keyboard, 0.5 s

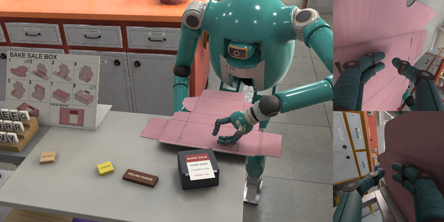R 216 875 1314, 84 -47 -26, -44 -88 15, 13, tips 0 -16 146, 12 14 147, -12 15 147. L 157 806 1031, -66 71 26, -65 -71 26, 13, tips 0 15 145, 12 -15 146, -12 -15 147. Base. Camera 1600, -3 55 83, 100 5 0

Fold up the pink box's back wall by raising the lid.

R> a11 r59 s28 i3 e9 j2 L> f17 s2 q1
